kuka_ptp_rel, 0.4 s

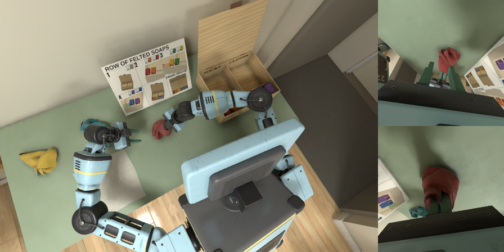R joints 140 13 -115 91 110 -43 145, 546 53 882, 14 43 -89, -95 -20 -25, 4. L joints 111 48 -65 87 -64 89 -62, 542 204 958, -14 -60 -79, 97 -23 0, 36. Torso joints 341. Base. Camera 268 181 1868, 21 -23 -95, -49 -87 10

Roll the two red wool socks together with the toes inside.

R: PTP_REL {A1 -1.99, A2 8.20, A3 -0.62, A4 8.35, A5 -7.20, A6 12.46, A7 1.20}
R: GRIP(5.0)
